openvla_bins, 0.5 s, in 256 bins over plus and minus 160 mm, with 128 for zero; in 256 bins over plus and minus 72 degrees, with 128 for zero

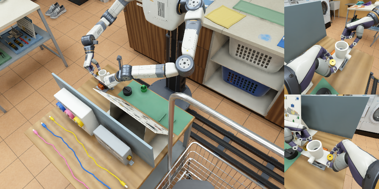R -298 -144 1489, 55 73 41, -58 68 -45, 17, tips 13 25 124, 16 68 125, 6 45 63, -10 41 57, -22 41 52. L -202 -85 1431, -6 12 99, 96 -27 9, 16, tips 14 -26 124, 15 -69 125, 7 -45 63, -10 -43 56, -22 -42 50. Base. Camera 1146, -8 -60 -79

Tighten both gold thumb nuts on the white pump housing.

127 130 128 117 114 70 48 129 127 128 128 130 128 128 127 135 128 127 133 128 127 133 129 127 129 134 83 83 43 128 128 128 128 128 128 128 128 128 128 128 128 128 128 128 128 128 128
